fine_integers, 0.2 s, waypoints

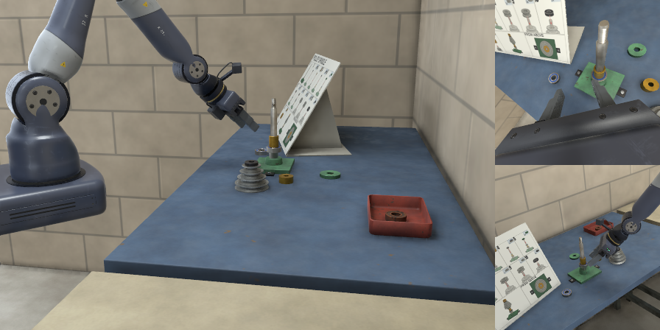R 576 -20 114, 72 -3 -70, -3 -100 1, 56. Base. Camera -176 -1168 382, 53 81 -27, 84 -55 -1
57566,-1986,11388,28737,-338,12169,5570,0,0,0

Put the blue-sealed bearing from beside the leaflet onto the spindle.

58930,2408,10203,29048,770,12267,5570,-10,-17,-1
